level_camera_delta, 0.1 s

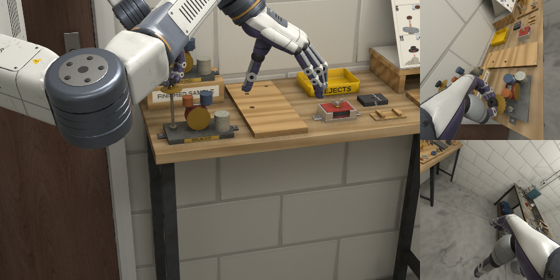R 114 415 994, 0 100 0, 100 0 -10, 96, tips 15 -12 123, 21 106 124, 4 106 125, -13 107 122, -28 104 102. L -108 603 1500, 0 100 0, -58 0 -81, 18, tips 15 -29 124, 23 -62 125, 5 -61 125, -11 -43 56, -22 -42 51. Base. Camera 757, -1 46 89, 100 2 0

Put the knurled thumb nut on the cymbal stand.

R501500500500500500500t500500500 L499500499500561500485t501484495i499508497m500508497r500500500l501500500 B500500500
